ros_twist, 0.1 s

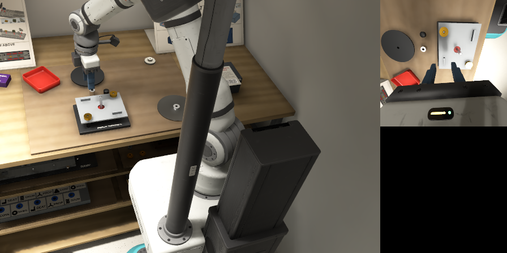R 489 264 139, 0 0 -100, -99 -12 0, 38. Base. Camera -541 402 981, 63 -33 -70, -34 -93 13

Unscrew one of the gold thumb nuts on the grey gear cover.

twist: {linear: {x: -0.210, y: 0.057, z: -0.028}, angular: {x: -0.01, y: -0.03, z: -1.18}}
gripper: {position: 0.038}
cmd_vel: {linear: {x: 0.000, y: 0.000}, angular: {z: 0.00}}
